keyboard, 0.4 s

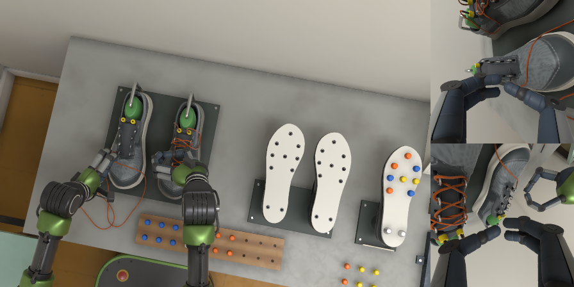R -165 1288 141, -71 51 47, -70 -50 -51, 3, tips 0 -11 130, 12 10 131, -12 10 131. L -305 1340 143, 45 55 70, -27 83 -48, 4, tips 0 11 130, 12 -10 131, -12 -10 131. Base. Camera 1452, -1 99 13, 100 1 0

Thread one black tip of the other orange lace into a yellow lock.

R> x1 L> d4 f2 w2 i14 e27 j19
